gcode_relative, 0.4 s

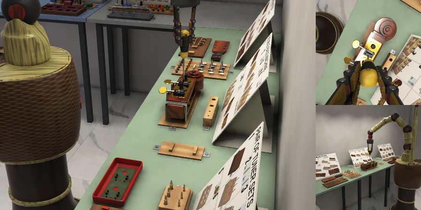R 587 -70 276, 1 1 -100, 99 11 1, 31. Camera 243 -1487 779, 15 87 -47, 98 -17 0

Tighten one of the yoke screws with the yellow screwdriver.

G91 G1 X-1.0 Y-0.1 Z-0.6 A0.3 B-0.1 C-30.5 S21.8
